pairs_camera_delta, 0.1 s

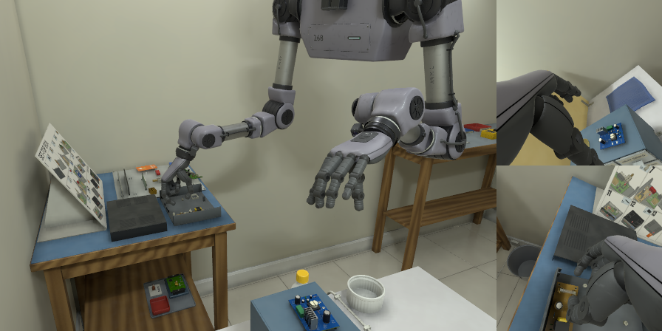R -219 110 1141, 28 93 22, -95 30 -6, 18, tips 15 24 117, 23 72 121, 5 43 74, -11 40 66, -27 38 59. L 160 64 623, -19 98 1, 79 15 59, 96, tips 15 12 123, 26 -105 124, 5 -106 125, -16 -106 122, -40 -102 103. Base. Camera 566, 1 -94 -34

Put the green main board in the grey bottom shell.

R: position x=+0 y=+0 z=+0 grip=+47 thumb thumb_x=+1 thumb_y=-34 thumb_z=+7 index index_x=+3 index_y=+31 index_z=+4 middle middle_x=+0 middle_y=+0 middle_z=+0 ring ring_x=+0 ring_y=+0 ring_z=+0 little little_x=+0 little_y=+0 little_z=+0 | L: thumb thumb_x=+0 thumb_y=+0 thumb_z=+0 index index_x=+0 index_y=+0 index_z=+0 middle middle_x=+0 middle_y=+0 middle_z=+0 | base forward=+0 left=+0 turn_left=+0.0
